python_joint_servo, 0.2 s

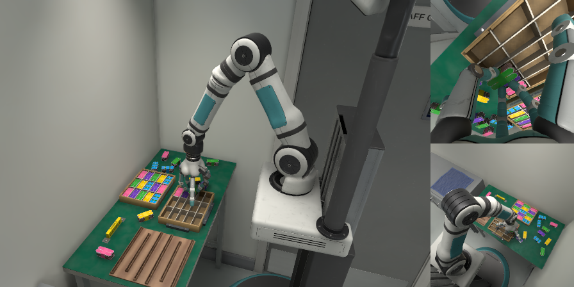R joints 18 26 129 0 25 -15, 438 -122 60, 0 0 -100, 100 -6 0, 26, tips 0 -23 147, 107 -35 133, 11 16 147, -13 16 147, -108 -35 133. Torso joints 684. Base. Camera 144 918 917, 17 -84 -51, -97 -22 4
arm.servo_j([0.315, 0.462, 2.250, 0.008, 0.429, -0.263])
arm.gripper.move(0.026)
arm.move_thumb(0.000, -0.023, 0.147)
arm.move_index(0.107, -0.035, 0.133)
arm.move_middle(0.011, 0.016, 0.147)
arm.move_ring(-0.013, 0.016, 0.147)
arm.move_little(-0.108, -0.035, 0.133)
torso.move(0.684)
base.move(0.000, 0.000, 0.000)

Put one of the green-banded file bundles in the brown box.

arm.servo_j([0.324, 0.473, 2.242, 0.039, 0.429, -0.296])
arm.gripper.move(0.011)
arm.move_thumb(0.000, -0.021, 0.146)
arm.move_middle(0.010, 0.015, 0.146)
arm.move_ring(-0.012, 0.015, 0.147)
